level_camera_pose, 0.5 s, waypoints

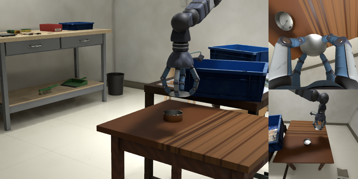R 171 320 1377, 1 100 1, -31 2 -95, 66, tips 0 -40 146, 43 0 147, 0 43 147, -42 0 147. Base. Camera 484, 0 22 97, 100 0 0
R543580594501600501469502405066t500500500i500500500m500500500r500500500 B500500500

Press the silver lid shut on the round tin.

R539601622499600499469499405051t500507498i488500497m500488497r511500497
